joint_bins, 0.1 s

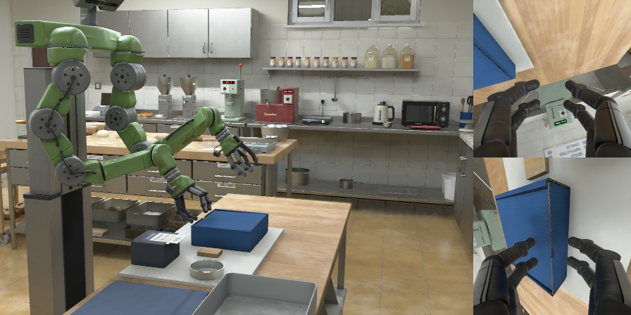R joints -41 -29 40 92 0 -88 -111, 456 -10 95, 62 -2 -79, -79 2 -62, 51, tips 19 -34 146, 18 33 146, -18 33 146, -18 -33 146. L joints 2 -12 36 103 29 -105 -75, 573 231 223, 64 9 -77, 17 95 26, 40, tips 18 28 147, 18 -28 146, -18 -28 146, -18 28 146. Torso joints 840. Base. Camera 1080 -1699 591, -27 95 -16, 96 28 1

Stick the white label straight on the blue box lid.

143 127 136 129 148 114 117 104 128 128 128 128 128 128 128 128 128 128 128 128 128 128 128 128 128 128 128 79 128 128 128 128 128 128 128 128 128 128 128 128 128 128 128 128
